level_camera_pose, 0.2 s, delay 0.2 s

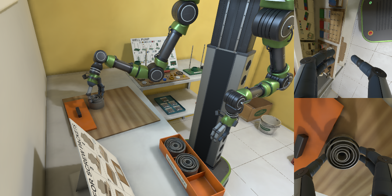R -284 580 982, 0 100 0, 41 0 91, 76, tips 0 -47 145, 12 45 147, -12 46 147. L 396 671 749, -39 89 -23, 77 45 45, 40, tips 0 29 145, 12 -28 147, -12 -28 147. Base. Camera 1450, 2 51 86, 100 -4 0
R429645495500600500541500591076t500500500i500500500m500500500 L599668437461589477577545545040t500500500i500500500m500500500 B500500500

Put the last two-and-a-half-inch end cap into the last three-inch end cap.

R429645495500600500541500591099t500488500i500512500m500512500 L599668437461589477577545545039
